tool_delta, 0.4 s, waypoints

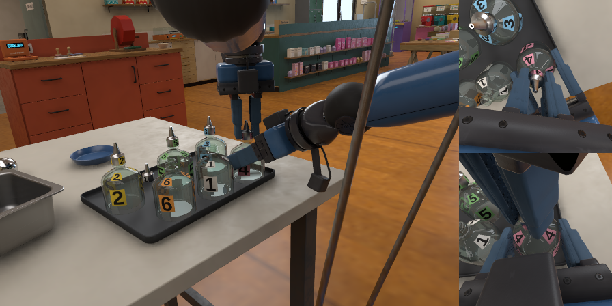R 24 231 619, -64 50 59, 67 0 74, 64. L 22 184 620, 0 100 0, 99 0 11, 21. Base. Camera 282, -2 34 94, 100 5 0

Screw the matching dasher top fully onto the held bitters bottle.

R500500500500500500490 L500500500500500500515 B500500500
